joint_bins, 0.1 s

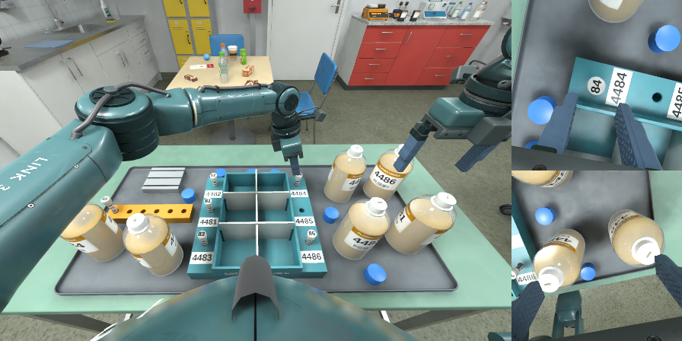R joints 98 72 -79 114 -80 106 -136, 384 -334 277, 0 0 -100, 0 -100 0, 110. L joints 91 -4 -101 56 105 -68 -32, 528 -113 137, 1 -27 -96, -100 -2 0, 38. Torso joints 423. Base. Head 0 45. Camera 111 -1 533, 71 0 -71, 0 -100 0

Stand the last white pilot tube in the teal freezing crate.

129 128 128 127 128 129 128 255 134 143 124 148 127 128 142 88 127 128 128 128 128 128
